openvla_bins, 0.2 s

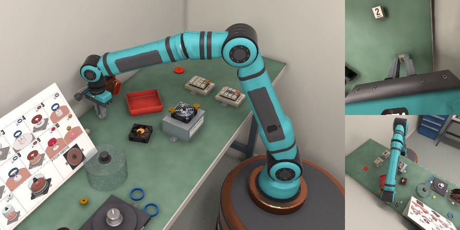R -296 -5 1548, 1 76 65, -81 -37 45, 16. Base. Camera 1817, -1 -76 -65

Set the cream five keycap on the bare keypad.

130 122 123 128 128 128 26 128 128 128
